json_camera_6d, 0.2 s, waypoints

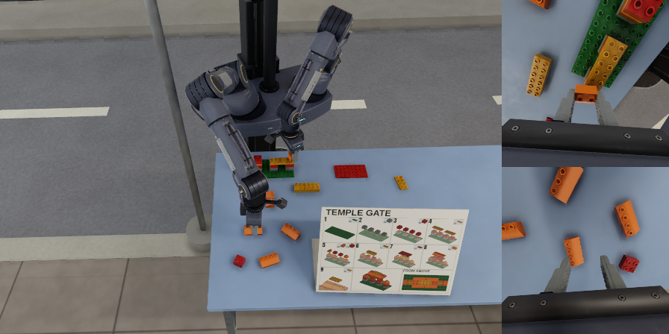R 14 193 1261, 2 63 78, -5 78 -63, 46. L 163 -46 1453, 14 63 76, -36 -69 63, 31. Base. Camera 1185, -2 -64 -77
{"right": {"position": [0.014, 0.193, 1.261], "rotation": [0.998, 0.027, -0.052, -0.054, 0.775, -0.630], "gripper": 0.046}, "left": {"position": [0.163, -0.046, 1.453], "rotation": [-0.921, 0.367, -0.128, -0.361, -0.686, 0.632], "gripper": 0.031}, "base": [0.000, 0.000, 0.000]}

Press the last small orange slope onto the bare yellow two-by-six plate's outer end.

{"right": {"position": [-0.007, 0.231, 1.252], "rotation": [0.978, 0.149, -0.149, -0.210, 0.756, -0.620], "gripper": 0.046}, "left": {"position": [0.157, -0.050, 1.455], "rotation": [-0.958, 0.285, 0.024, -0.200, -0.730, 0.653], "gripper": 0.001}, "base": [0.000, 0.000, 0.000]}
